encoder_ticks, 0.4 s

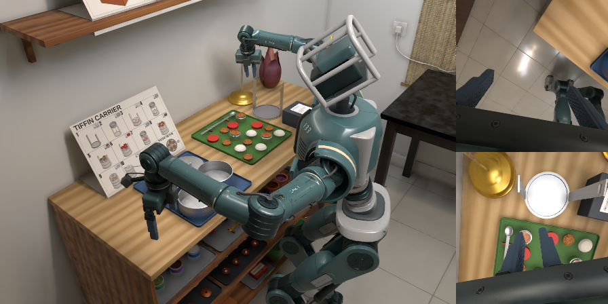R joints 125 64 -119 70 -90 101 90, 467 -551 230, -5 -22 -97, -100 -1 6, 22. L joints 131 69 -118 87 -77 101 16, 442 451 242, 1 1 -100, 0 -100 -1, 110. Torso joints 324. Base. Camera -2 1194 1050, 26 -78 -57, -95 -30 -3
3467,2775,694,2841,1021,3198,3067,22,3534,2830,708,3037,1170,3198,2228,110,324,0,0,2048

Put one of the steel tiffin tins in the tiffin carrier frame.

3449,2768,698,3031,1086,3163,3074,22,3533,2831,708,3038,1170,3195,2229,110,326,0,0,2048
